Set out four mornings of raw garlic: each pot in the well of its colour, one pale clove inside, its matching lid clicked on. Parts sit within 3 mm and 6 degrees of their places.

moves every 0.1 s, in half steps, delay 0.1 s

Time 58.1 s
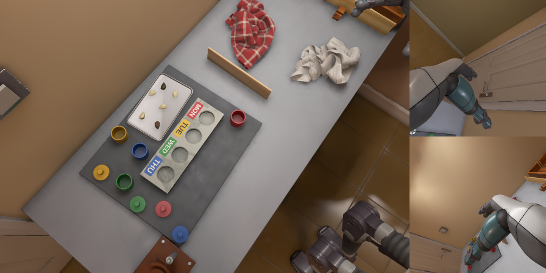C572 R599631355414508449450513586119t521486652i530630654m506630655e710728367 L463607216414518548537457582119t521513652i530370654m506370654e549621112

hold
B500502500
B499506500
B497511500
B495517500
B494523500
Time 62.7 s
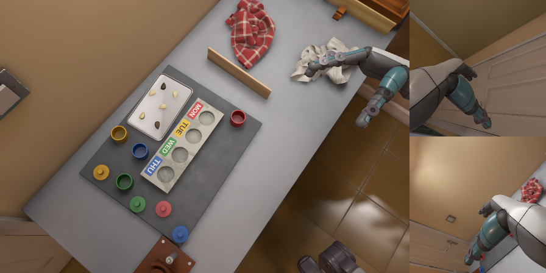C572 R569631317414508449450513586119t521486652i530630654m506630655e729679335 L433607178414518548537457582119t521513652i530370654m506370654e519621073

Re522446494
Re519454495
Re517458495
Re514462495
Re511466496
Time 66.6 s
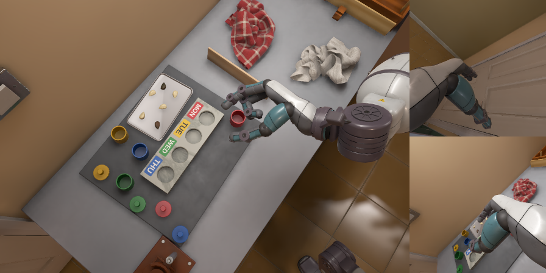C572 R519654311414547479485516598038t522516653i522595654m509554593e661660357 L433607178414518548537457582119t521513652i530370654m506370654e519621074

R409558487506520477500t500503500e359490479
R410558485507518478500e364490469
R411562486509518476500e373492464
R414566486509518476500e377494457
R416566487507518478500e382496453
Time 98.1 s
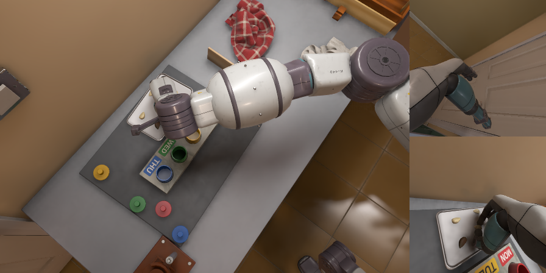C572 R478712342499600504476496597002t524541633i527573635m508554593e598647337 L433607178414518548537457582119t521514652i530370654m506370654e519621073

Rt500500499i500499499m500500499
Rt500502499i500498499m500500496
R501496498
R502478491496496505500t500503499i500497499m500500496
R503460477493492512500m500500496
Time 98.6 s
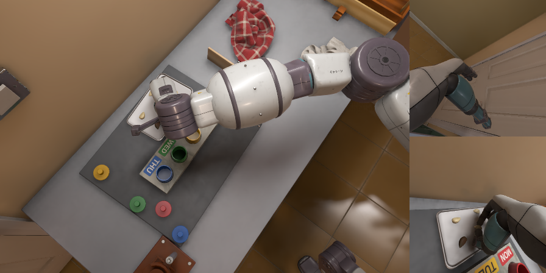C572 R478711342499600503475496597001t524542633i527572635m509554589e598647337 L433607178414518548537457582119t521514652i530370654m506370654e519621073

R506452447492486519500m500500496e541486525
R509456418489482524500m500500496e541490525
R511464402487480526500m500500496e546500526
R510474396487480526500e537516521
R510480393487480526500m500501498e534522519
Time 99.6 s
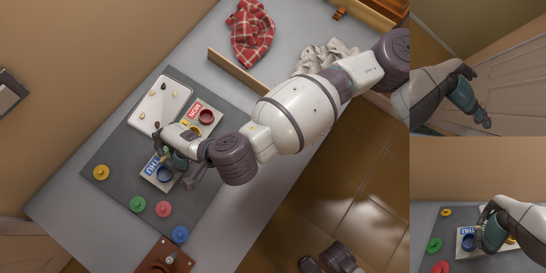C572 R481696296461590479448497585002t524542633i527571634m509555581e613651346 L433607178414518549537457582119t521514652i530370654m506370654e520621073

R501514473494492511500
R500506490
hold
R500500500498500499500
hold
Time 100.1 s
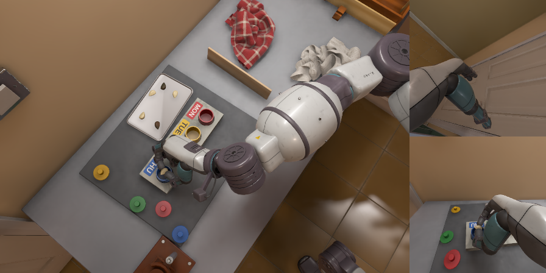C572 R481698291456586475444496583002t524542633i527571634m509555581e615656347 L433607178414518548537457582119t521514652i530370654m506370654e519621073

hold
hold
hold
R502508501t500502500i500499500
R502516504t501500500i500499500
R500514503t500499500i500501500
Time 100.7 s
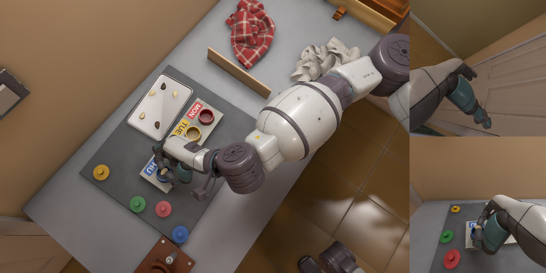C572 R481699291457587474444497583002t524542633i527571635m509555581e615657347 L433607178414518548537457582119t521514652i530370654m506370654e519621073

hold
Rt500499500i500502500
R501500498t500498500
Rt500495500i499505500m500500501
Rt500497500i499506500m500499506
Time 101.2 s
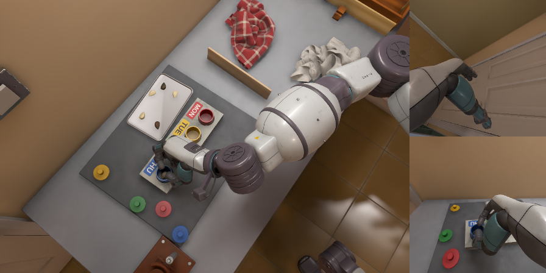C572 R481700291457586474444497583005t524539633i527574635m509555581e615658347 L433607178414518548537457582119t521514652i530370654m506370654e519621073

Rm500499508
Rm500500507
Rm500500505
R499500502t500499500i500501500m500500504
R500488513504492498500t500496500i499504500
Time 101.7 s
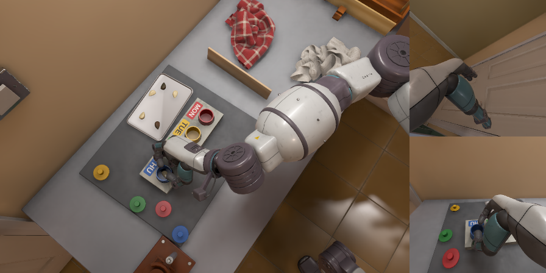C572 R481700291457586474444497583010t524537633i526579635m509554591e615658347 L433607178414518548537457582119t521514652i530370654m506370654e519621073

R502474527508482496500
R503474551511474496500e538464517
R505486568511468496500i500501500e548468520
R505500581511466496500e551476519
R504506582512466494500
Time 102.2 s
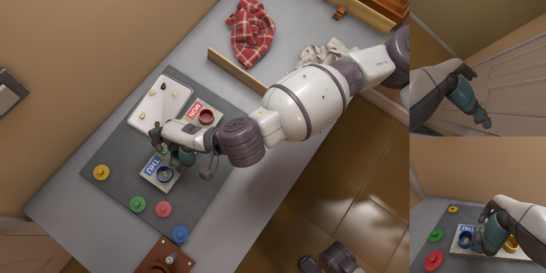C572 R482696302465590474429493570016t524533633i526583635m509554593e622652350 L433607178414518549537457582119t521514652i530370654m506370654e520621073

R503508581512466494500
R504508579512466494500
R504508579511466496500
R505508581511468496500
R505510581512468494500e510494503
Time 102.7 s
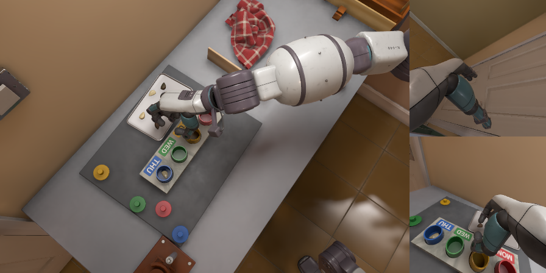C572 R483699323478594475411491544016t524533633i526583635m509554593e630649353 L433607178414518548537457582119t521514652i530370654m506370654e519621073

R505510578512466494500e504498501
R504510576512466494500
R504510576514466495500
R502512578515466494500
R504514576513466493500
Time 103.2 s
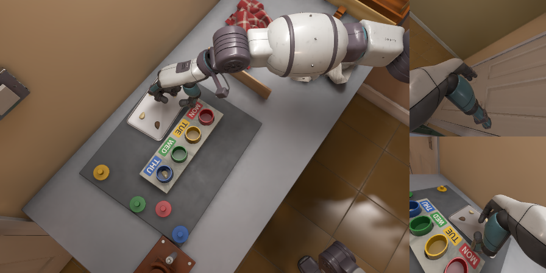C572 R485701343490598481401493515016t524533633i526583635m509554593e631650353 L433607178414518548537457582119t521513652i530370654m506370654e519621073

R503520564512470494500
R503522551511474496500
R502516530507484498500
R502506514
hold
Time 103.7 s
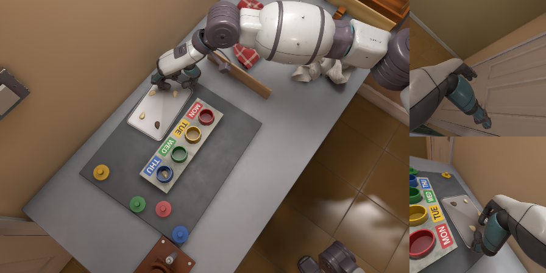C572 R486706356497599487400496493016t524533633i526583635m509554593e625656351 L433607178414518548537457582119t521514652i530370654m506370654e519621073

hold
R499512489513500500500t500501500i500499500e503482502
R497524478524500501500
R499532479522500502500t501504499i501496499m500500498
R501534488510500500500t500500501i500500501m500500501
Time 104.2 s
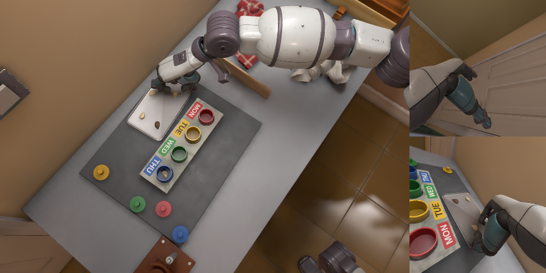C572 R486709354497600498400497493014t524534633i526583635m509554593e626654351 L433607178414518548537457582119t521514652i530370654m506370654e519621073

R500524497t500502499i500498499m500500499
R498512499t500499501i500500501m500500501
Ri500499500
Rt500502500i500497500m500500498
R500504500t500503499i500496499m500499496
hold
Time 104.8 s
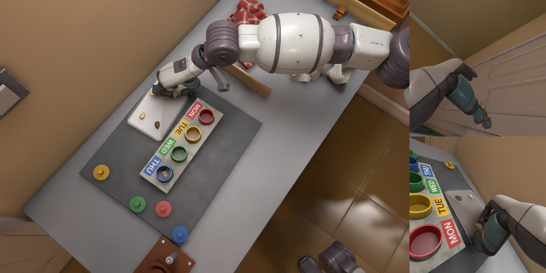C572 R486712353497600500400497493011t524536633i526580635m509554592e626655351 L433607178414518548537457582119t521514652i530370654m506370654e519621073

R497502500t500502500m500500496
Rt500502500i500499500m500500496
Ri500499500m500500496
Rt500502500i500498500m500500496
Rm500500496
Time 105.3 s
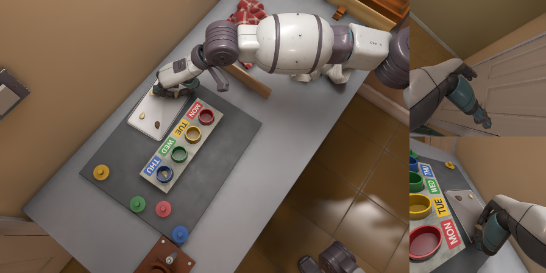C572 R486712353497600500400497493006t524539632i527576634m509554585e626655351 L433607178414518548537457582119t521514652i530370654m506370654e519621073

Rt500502500i500498500m500501497
Rt500502500
Rt500502500i500498500m500501499
Rt500502500
R500498500500502500500
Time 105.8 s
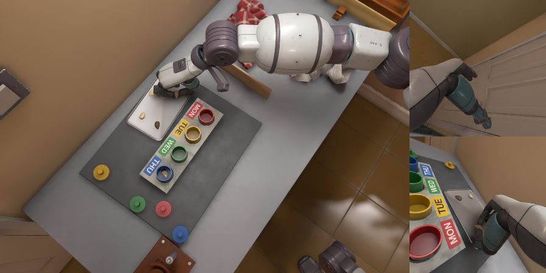C572 R486712353497600500400497493003t524541632i527574634m509555581e626655351 L433607178414518548537457582119t521514652i530370654m506370654e519621073

R501482496495512503500t500502500i500498500
R501464488491522505500
R504454475487530507500t500503500e527468508
R505458461485534509500t501503499i501498499e527466508
R508468451485536509500e527472508
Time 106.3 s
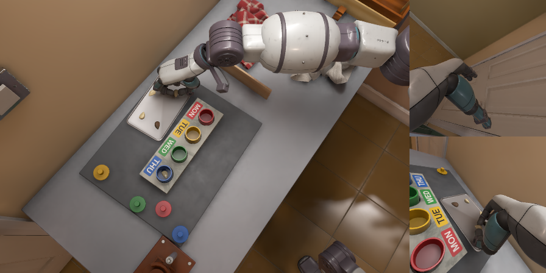C572 R486707351493600495400494506002t524542633i527573634m509555581e629651352 L433607178414518548537457582119t521514652i530370654m506370654e519621073

R509480443484534508500t501503499i500497499e525482507
R507486442484534508500e519488505
R507490442484534508500e515496504
R507492439484536508500e509498502
R508492438484536508500
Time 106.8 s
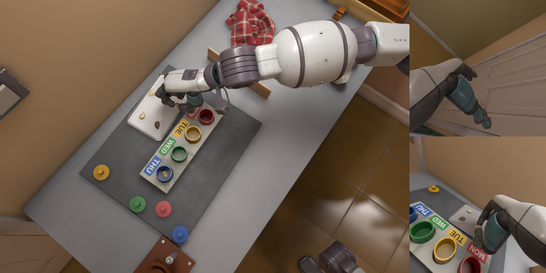C572 R487701337482597485408489538001t524543633i527572635m509555581e635647354 L433607178414518548537457582119t521514652i530370654m506370654e519621073

R507490439484534508500
R508494441484534508500
R507494439484536508500
R507494439484536508500
R505494438485534509500e475514493
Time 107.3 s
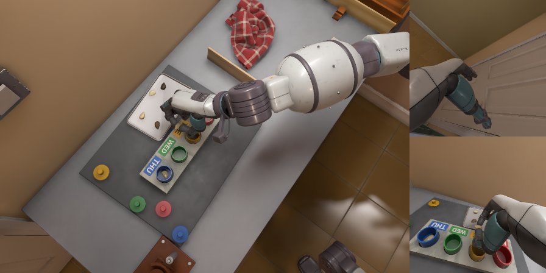C572 R489698321469593479426490566001t524543633i527572635m509555581e635650354 L433607178414518548537457582119t521514652i530370654m506370654e519621073

R507496439485534509500e475514493
R506500444487532507500e469518491
R506506454488528506500e472520491
R502506471492518504500
R500502490
